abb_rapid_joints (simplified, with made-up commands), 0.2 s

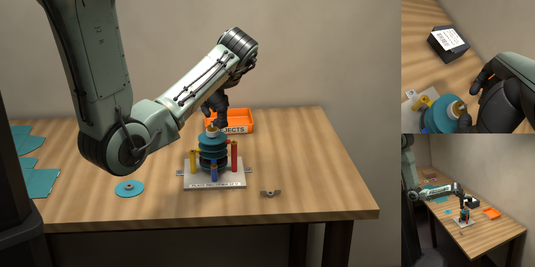R joints -14 -2 112 33 -89 -62, 442 213 1001, 7 2 -100, 16 99 3, 22, tips 22 27 128, 22 85 131, 8 52 90, -14 48 80. Torso joints 840. Base. Camera -135 -673 1528, 46 76 -47, 84 -54 -5
MoveAbsJ [-13.8,-2.2,112.2,33.5,-89.4,-62.1], v10, fine, tool0;
g_MoveTo 22.0;
Set_thumb [21.9,27.5,128.4];
Set_index [22.3,85.0,130.7];
Set_middle [7.8,52.3,89.6];
Set_ring [-13.7,48.3,79.7];
Set_torso [840.4];
Set_base [0.0,0.0,0.0];

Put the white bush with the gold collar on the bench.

MoveAbsJ [-13.8,-3.2,108.9,34.0,-85.6,-64.4], v150, fine, tool0;
g_MoveTo 22.7;
Set_thumb [21.9,27.4,128.5];
Set_index [22.2,84.2,130.6];
Set_middle [7.8,52.1,89.8];
Set_ring [-13.7,48.3,79.8];
Set_base [-0.1,0.0,0.0];
